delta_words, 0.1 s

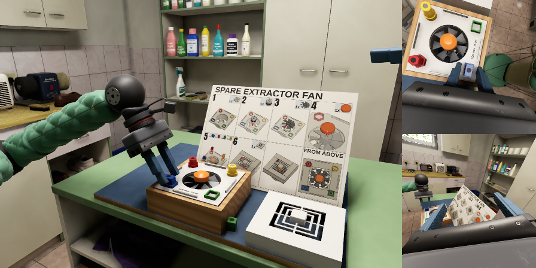R 322 -2 455, -54 7 84, 77 -37 52, 110. L -81 281 544, 44 87 -24, -48 0 -88, 35. Camera 1263, -1 32 95, 100 2 0

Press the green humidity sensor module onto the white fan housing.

R right 0 tipaway 0 L right 2 up 15 tipleft 1
